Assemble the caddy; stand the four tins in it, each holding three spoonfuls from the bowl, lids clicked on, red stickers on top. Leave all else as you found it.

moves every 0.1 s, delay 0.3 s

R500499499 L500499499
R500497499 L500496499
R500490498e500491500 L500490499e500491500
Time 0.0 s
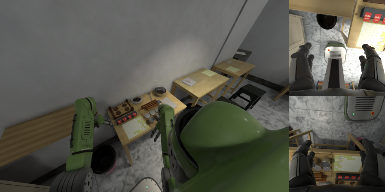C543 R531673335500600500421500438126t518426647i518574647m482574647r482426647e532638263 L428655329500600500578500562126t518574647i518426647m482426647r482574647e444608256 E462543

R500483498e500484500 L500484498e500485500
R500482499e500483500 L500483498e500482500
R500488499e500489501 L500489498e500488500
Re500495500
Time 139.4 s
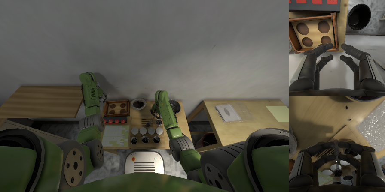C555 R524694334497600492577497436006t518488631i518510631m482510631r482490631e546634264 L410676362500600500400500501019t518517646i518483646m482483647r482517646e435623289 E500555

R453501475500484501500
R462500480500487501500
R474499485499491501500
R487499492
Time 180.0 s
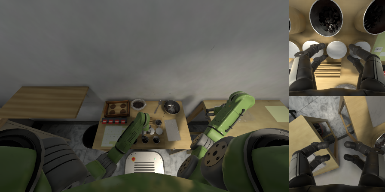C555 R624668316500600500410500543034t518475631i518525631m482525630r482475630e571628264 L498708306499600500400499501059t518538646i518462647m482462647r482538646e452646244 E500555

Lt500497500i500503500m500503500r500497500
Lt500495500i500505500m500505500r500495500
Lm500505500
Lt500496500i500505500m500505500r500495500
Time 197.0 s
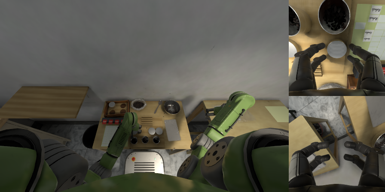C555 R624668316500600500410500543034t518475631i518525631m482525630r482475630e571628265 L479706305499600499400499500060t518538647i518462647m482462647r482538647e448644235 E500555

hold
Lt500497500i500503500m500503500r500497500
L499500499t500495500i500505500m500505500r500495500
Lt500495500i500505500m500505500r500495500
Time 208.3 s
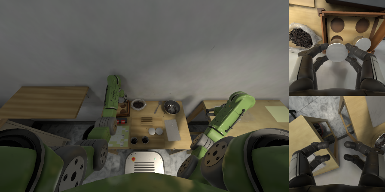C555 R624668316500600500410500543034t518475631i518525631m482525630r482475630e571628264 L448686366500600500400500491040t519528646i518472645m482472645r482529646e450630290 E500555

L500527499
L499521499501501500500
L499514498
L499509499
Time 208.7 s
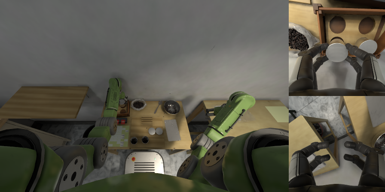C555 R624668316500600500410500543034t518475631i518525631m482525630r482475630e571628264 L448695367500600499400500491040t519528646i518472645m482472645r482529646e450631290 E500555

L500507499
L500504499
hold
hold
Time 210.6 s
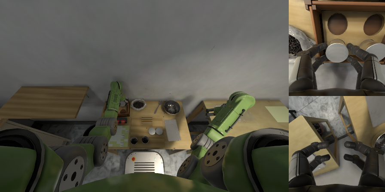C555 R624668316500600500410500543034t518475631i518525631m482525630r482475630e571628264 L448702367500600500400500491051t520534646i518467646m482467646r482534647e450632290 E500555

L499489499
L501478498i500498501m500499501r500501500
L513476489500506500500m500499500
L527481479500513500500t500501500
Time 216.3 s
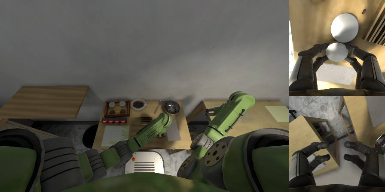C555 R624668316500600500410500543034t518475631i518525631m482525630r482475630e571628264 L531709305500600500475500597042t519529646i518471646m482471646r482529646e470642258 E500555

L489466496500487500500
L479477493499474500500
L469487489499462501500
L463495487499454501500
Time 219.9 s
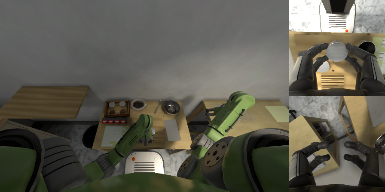C555 R624668316500600500410500543034t518475631i518525631m482525630r482475630e571628264 L502698287500598482400500500041t519529646i518471646m482471646r482529646e450644242 E500555

L499503498507500500500
hold
hold
L499500499
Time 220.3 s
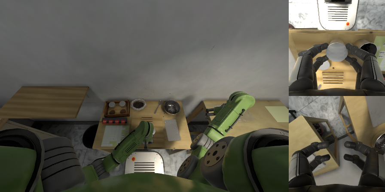C555 R624668316500600500410500543034t518475631i518525631m482525630r482475630e571628265 L502700286500600498400500500041t519529646i518471646m482471646r482529646e444645237 E500555

hold
Li501532488m501531489r501468488
L499503499i501532488m501531489r501468488
L499506499i501532488m501531489r501468488
L499507499i501532488m501531489r501468487
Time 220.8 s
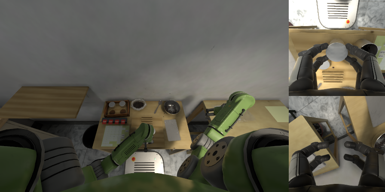C555 R624668316500600500410500543034t518475631i518525631m482525630r482475630e571628265 L502700286500600500400500500041t519529646i518471646m482471646r482529646e443645237 E500555

L499509499i501531488m501531489r501468487
L498511499500500500500i501531488m501531489r501468488
L498512499
hold
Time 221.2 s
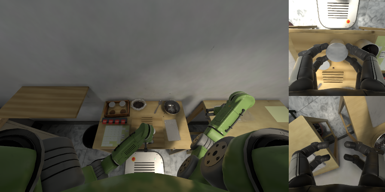C555 R624668316500600500410500543034t518475631i518525631m482525630r482475630e571628265 L503701286500600500400500500041t519529646i518472646m482471646r482529646e444645238 E500555

hold
hold
L498502499
L498493499
L499483499
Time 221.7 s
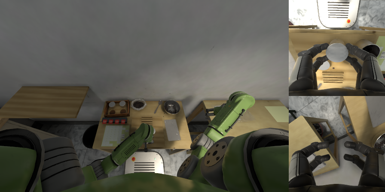C555 R624668317500600500410500543034t518475631i518525631m482525630r482475630e571628265 L503702287500600501400500500041t519529646i518472645m482472645r482529645e443645238 E500555

L499472500
L496465501
L491463505
L479474516500499500500
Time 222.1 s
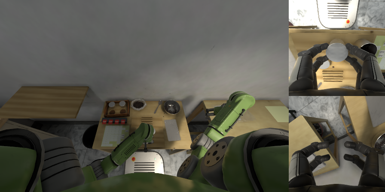C555 R624668316500600500410500543034t518475631i518525631m482525630r482475630e571628264 L502697285500600500400500500041t519529646i518472645m482472646r482529646e443644237 E500555

L465489528
L457498534500499501500
L455501535500498501500
L455501535
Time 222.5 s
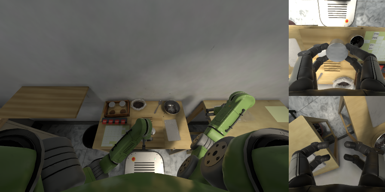C555 R624668316500600500410500543034t518475631i518525631m482525630r482475630e571628265 L496684291501600500400501500041t519529646i518472645m482472646r482529646e445642237 E500555

L456501534501498501500
L456500534
L455500534501499501500
L455500535501499501500
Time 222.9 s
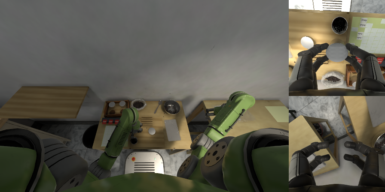C555 R624668316500600500410500543034t518475631i518525631m482525630r482475630e571628265 L480685304501600499400501498041t519529646i518472645m482472646r482529646e448641237 E500555

L455500536501498501500
L455500535
L455500535500498501500
L455500535
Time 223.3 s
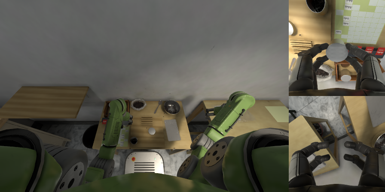C555 R624668316500600500410500543034t518475631i518525631m482525630r482475630e571628265 L462685318501600500400501496041t519529646i518472645m482472646r482529646e451641245 E500555

L455500535501499501500
L457500533501498501500
L461499530
L469499523501499501500
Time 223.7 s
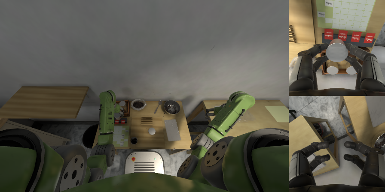C555 R624668316500600500410500543034t518475631i518525631m482525630r482475630e571628264 L443685333501600499400501493041t519529646i518472645m482472646r482529646e450639259 E500555

L478499516
L489499508
hold
hold
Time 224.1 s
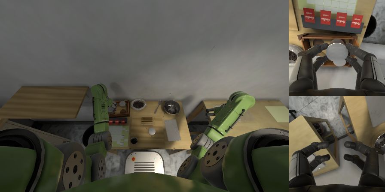C555 R624668316500600500410500543034t518475631i518525631m482525630r482475630e571628264 L428686346501600499400501491041t519529646i518472645m482472646r482529646e445636272 E500555

hold
hold
hold
hold
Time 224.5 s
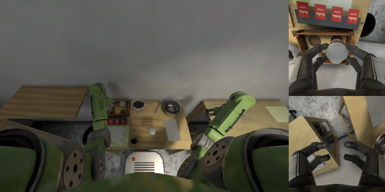C555 R624668316500600500410500543034t518475631i518525631m482525630r482475630e571628264 L425686348500600500400500491041t519529646i518472645m482472646r482529646e443636274 E500555

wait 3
L500510500500499500500
L500521500
L500528500
L500527500
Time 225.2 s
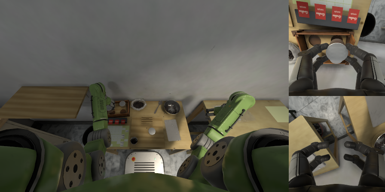C555 R624668316500600500410500543034t518475631i518525631m482525630r482475630e571628264 L425686348500600500400500491041t519529646i518472645m482472646r482529646e443636274 E500555

L500521499
L500513499
L500509498
L499507498
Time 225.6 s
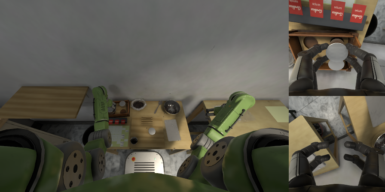C555 R624668316500600500410500543034t518475631i518525631m482525630r482475630e571628264 L425698348500600499400500491041t519529646i518472645m482472646r482529646e444638274 E500555

L499504499
hold
hold
hold
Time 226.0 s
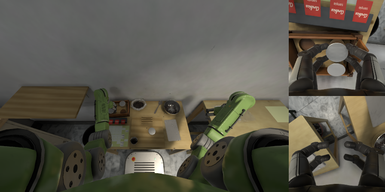C555 R624668316500600500410500543034t518475631i518525631m482525630r482475630e571628264 L425701348500600500400500490041t519529646i518472645m482472646r482529646e444639274 E500555

hold
Lt499480493i500530489m500530489r500469489
L499502499t499490497i500515496m500515496r500485496
Lt500501500i500500501m500500501r500500501
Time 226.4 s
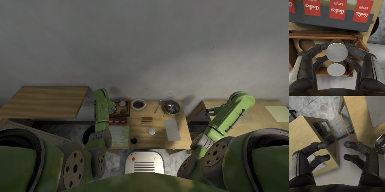C555 R624668316500600500410500543034t518475631i518525631m482525630r482475630e571628265 L425701349500600500400500490042t519529646i518471645m482471646r482529646e443639274 E500555

Li500499500m500499500r500501500
Lt500501500i500499500m500499500r500501500
Lt500501500i500499500m500499500r500502500
Lt500503500i500498500m500498500r500504500
Lt499506500i500495500m500494500r500507500
Lt499506500i500494500m500494500r500508500
Lt499506501i500496501r500509501
Lt499504501r500508501
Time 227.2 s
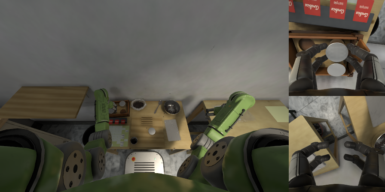C555 R624668316500600500410500543034t518475631i518525631m482525630r482475630e571628264 L425701349500600500400500490049t520533646i518468646m482468646r482531646e444639274 E500555

L499493498t499501501m500500501r500507501
L499482498t500499500i500499500m500499501r500508500
L509476494r500502500
L524478488r500498500
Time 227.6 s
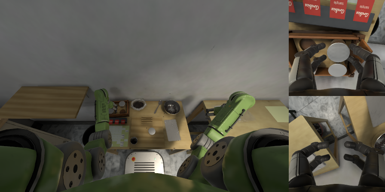C555 R624668316500600500410500543034t518475631i518525631m482525630r482475630e571628264 L425701348500600500400500491061t518540647i518463647m482463646r482537647e444639274 E500555

L539486481500501500500
L550495476500502500500r500497500
L554500473
L554502473499502499500
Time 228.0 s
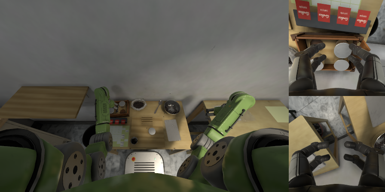C555 R624667316500600500410500543034t518475631i518525631m482525630r482475630e572628264 L432693345500600500400500491060t518538647i518462647m482462647r482540647e446639271 E500555

L554502474499502499500
L555502474500502499500
L555502473500502499500
L554502473499502499500
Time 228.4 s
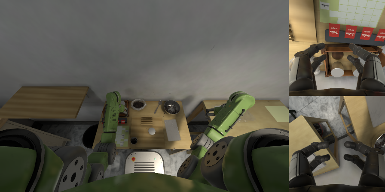C555 R624668316500600500410500543034t518475631i518525631m482525630r482475630e571628264 L457693333499600500400499494060t518538647i518462647m482462647r482538647e452642257 E500555

L554502473499502499500
L554502473
L554502473500502498500
L555502473500502498500
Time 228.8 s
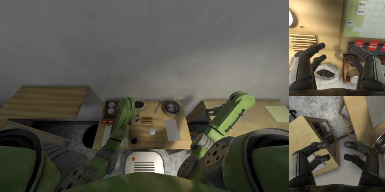C555 R624668316500600500410500543034t518475631i518525631m482525630r482475630e571628264 L480693323499600500400499496060t518538647i518462647m482462647r482538647e454643251 E500555

L553502473499502499500
L550501475499502499500
L541501479
L530500485
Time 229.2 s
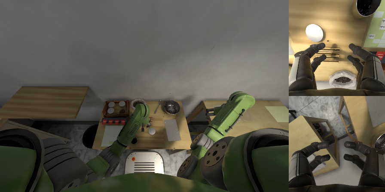C555 R624668316500600500410500543034t518475631i518525631m482525630r482475630e571628265 L503694312499600500400499499060t518538647i518462647m482462647r482538647e457644251 E500555

L517500491500501499500
L506500495
hold
hold
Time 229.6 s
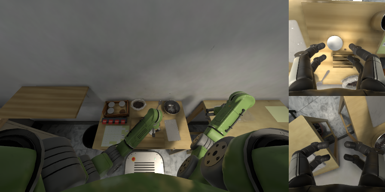C555 R624668316500600500410500543034t518475631i518525631m482525630r482475630e571628264 L516695306499600500400499500060t518538647i518462647m482462647r482538647e460644253 E500555

hold
hold
hold
hold
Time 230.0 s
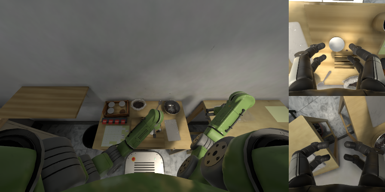C555 R624668316500600500410500543034t518475631i518525631m482525630r482475630e571628264 L516695305500600500400500501060t518538647i518462647m482462647r482538647e461644253 E500555

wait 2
L500510500
L500521500
L500527499
L499527499
L499521499
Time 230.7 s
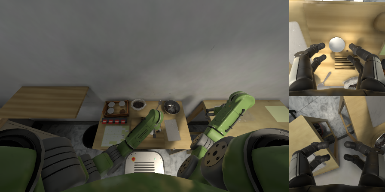C555 R624668316500600500410500543034t518475631i518525631m482525630r482475630e571628265 L517698305499600500400499501060t518538647i518462647m482462647r482538647e461644253 E500555

L499515499
L499507499
hold
hold
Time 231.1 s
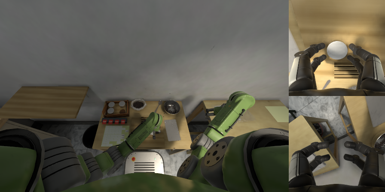C555 R624668316500600500410500543034t518475631i518525631m482525630r482475630e571628264 L517709305499600500400499501060t518538647i518462647m482462647r482538647e461645253 E500555

Lt500497500i500503500m500503500r500497500
Lt500495500i500505500m500505500r500495500
Lt500495500i500505500m500505500r500495500
Lt500495500i500505500m500505500r500495500
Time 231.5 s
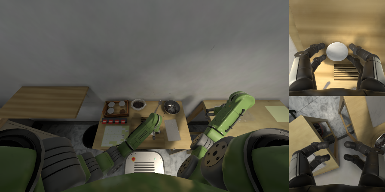C555 R624668316500600500410500543034t518475631i518525631m482525630r482475630e571628264 L517709305500600500400500501060t518538647i518462647m482462647r482538647e461645253 E500555

Lt500495500i500505500m500506500r500495500
L499500499t500495500i500505500m500506500r500494500
Lt500499500i500505500m500501500r500494500
Lt500495498i500507498m500508498r500493498
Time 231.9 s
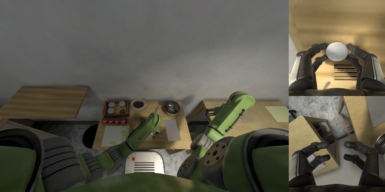C555 R624668316500600500410500543034t518475631i518525631m482525630r482475630e571628264 L517709305500600500400500501049t518532647i518467647m482468647r482533647e461645252 E500555

Lt500486496i500520494m500521494r500480494
Lt500477492i500531488m500533488r500469488
Lt500476492i500533488m500534487r500467487
Li500532488
hold
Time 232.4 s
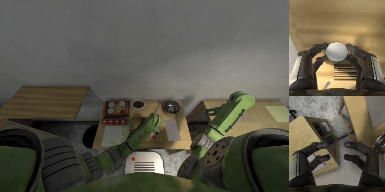C555 R624668316500600500410500543034t518475631i518525631m482525630r482475630e571628264 L517709305500600500400500501041t519529646i518471646m482471646r482529646e461645252 E500555

hold
L499489499
L499478499
L500468499
L497464499
L488466496
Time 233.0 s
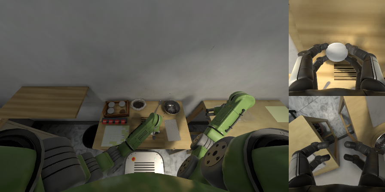C555 R624668316500600500410500543034t518475631i518525631m482525630r482475630e571628264 L517706305500600500400500501041t519528646i518471646m482472646r482529646e460645252 E500555

L476474492
L466485489
L461494488
L459499487
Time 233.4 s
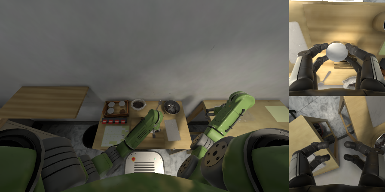C555 R624668316500600500410500543034t518475631i518525631m482525630r482475630e571628264 L515694305500600500400500501041t519528646i518471646m482472646r482529646e460644252 E500555

L459499487
L459499487
L461499487
L468500489
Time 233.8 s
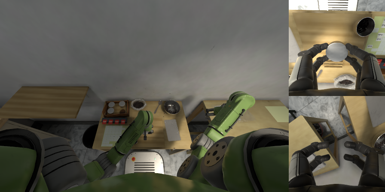C555 R624668316500600500410500543034t518475631i518525631m482525630r482475630e571628265 L498690300501600500400501501041t519528646i518471646m482472646r482529646e448643240 E500555

L477500492
L487500496
hold
hold
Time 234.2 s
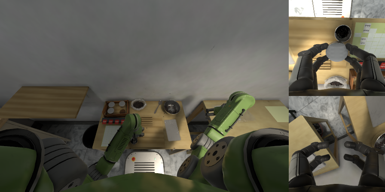C555 R624668316500600500410500543034t518475631i518525631m482525630r482475630e571628265 L484689296501600500400501501041t519528646i518471646m482472646r482529646e444642232 E500555

hold
hold
hold
hold
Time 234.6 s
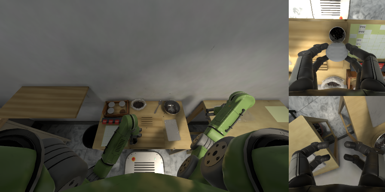C555 R624668316500600500410500543034t518475631i518525631m482525630r482475630e571628265 L481689295500600500400500501041t519528646i518471646m482472646r482529646e443642229 E500555

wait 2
L499505497494500500500
L499510494487500500500
L499512493484500500500
L499513493485500500500
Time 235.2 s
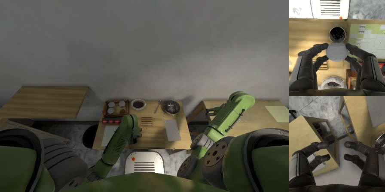C555 R624668316500600500410500543034t518475631i518525631m482525630r482475630e571628265 L481690294500600497400500501041t519528646i518471646m482472646r482529646e444642231 E500555

L499514493490500500500i501532488m501532487r501468487
L499513493i501532488m501532487r501468487
L499508492499500500500i501532488m501532487r501468487
L499503491i501532488m501532488r501468488
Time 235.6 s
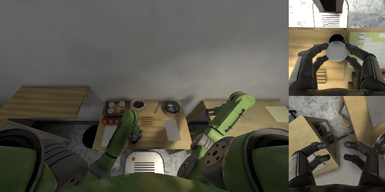C555 R624668316500600500410500543034t518475631i518525631m482525630r482475630e571628264 L481696291499597477400500501041t519528646i518471646m482472646r482528646e448642236 E500555

L499501491t499478493i501532488m501532488r501468488
L499500491i502532488m502532488r502468488
L499500492502500499500i502532488m502532488r502468488
L499500493505500499500i502532488m502532488r502468488
